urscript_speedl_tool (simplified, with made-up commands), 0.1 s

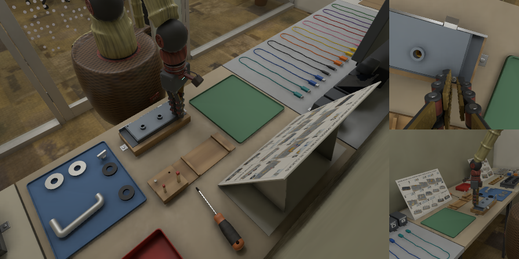R -62 591 571, 0 100 0, 52 0 85, 7. Base. Camera 1479, -1 77 63, 100 1 0

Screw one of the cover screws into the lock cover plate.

speedl(in_tool([0.000, 0.000, 0.000, 0.00, 0.00, 0.00]), a=5)
rq_move(212)
set_base([0.000, 0.000, 0.00])
